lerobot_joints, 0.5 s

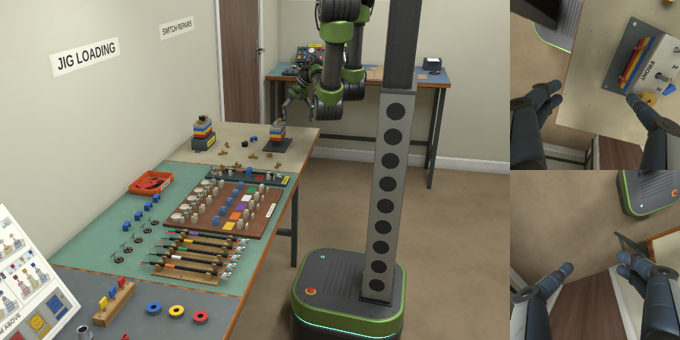R joints 69 -8 130 -22 -88 -151, 169 -570 177, 0 0 -100, 25 97 0, 62, tips 0 -40 145, 12 39 146, -12 39 147. L joints -70 11 98 -41 -103 -104, 297 -178 117, 0 0 -100, 95 30 0, 93, tips 0 55 146, 12 -55 147, -12 -55 147. Torso joints 704. Base. Camera -155 1704 743, 30 -86 -41, -95 -32 -2
{"right_j1.pos": 69.0, "right_j2.pos": -7.6, "right_j3.pos": 130.3, "right_j4.pos": -22.0, "right_j5.pos": -88.4, "right_j6.pos": -150.6, "right_grip.pos": 49, "right_thumb_x.pos": 0.0, "right_thumb_y.pos": -40.4, "right_thumb_z.pos": 145.5, "right_index_x.pos": 11.5, "right_index_y.pos": 38.8, "right_index_z.pos": 146.5, "right_middle_x.pos": -11.5, "right_middle_y.pos": 38.9, "right_middle_z.pos": 146.5, "left_j1.pos": -70.5, "left_j2.pos": 10.7, "left_j3.pos": 98.3, "left_j4.pos": -41.5, "left_j5.pos": -103.1, "left_j6.pos": -104.0, "left_grip.pos": 74, "left_thumb_x.pos": 0.0, "left_thumb_y.pos": 55.0, "left_thumb_z.pos": 145.7, "left_index_x.pos": 11.5, "left_index_y.pos": -55.4, "left_index_z.pos": 146.7, "left_middle_x.pos": -11.5, "left_middle_y.pos": -55.4, "left_middle_z.pos": 146.6, "t1.pos": 703.9, "forward.pos": 0.0, "left.pos": 0.0, "turn_left.pos": 0.0}

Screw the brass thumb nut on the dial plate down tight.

{"right_j1.pos": 69.1, "right_j2.pos": -7.4, "right_j3.pos": 130.0, "right_j4.pos": -22.0, "right_j5.pos": -88.4, "right_j6.pos": -150.6, "right_grip.pos": 50, "right_thumb_x.pos": 0.0, "right_thumb_y.pos": -40.8, "right_thumb_z.pos": 145.5, "right_index_x.pos": 11.5, "right_index_y.pos": 38.7, "right_index_z.pos": 146.5, "right_middle_x.pos": -11.5, "right_middle_y.pos": 39.7, "right_middle_z.pos": 146.5, "left_j1.pos": -66.8, "left_j2.pos": 13.3, "left_j3.pos": 94.8, "left_j4.pos": -40.6, "left_j5.pos": -100.4, "left_j6.pos": -105.9, "left_grip.pos": 76, "left_thumb_x.pos": 0.0, "left_thumb_y.pos": 56.6, "left_thumb_z.pos": 145.8, "left_index_x.pos": 11.5, "left_index_y.pos": -55.8, "left_index_z.pos": 146.7, "left_middle_x.pos": -11.5, "left_middle_y.pos": -55.7, "left_middle_z.pos": 146.6, "t1.pos": 703.9, "forward.pos": 0.0, "left.pos": 0.1, "turn_left.pos": 0.0}
